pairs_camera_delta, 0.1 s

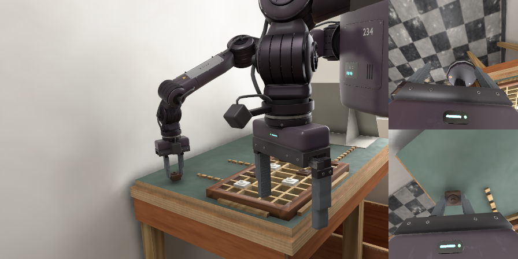R -68 149 1191, 8 97 22, 92 -15 37, 37. L 140 107 504, 8 97 22, -42 -17 89, 110. Base. Camera 462, -8 -97 -22

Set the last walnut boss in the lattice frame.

R: position x=+1 y=-23 z=-6 grip=-10 | L: position x=+0 y=+0 z=+0 | base forward=+0 left=+0 turn_left=+0.0
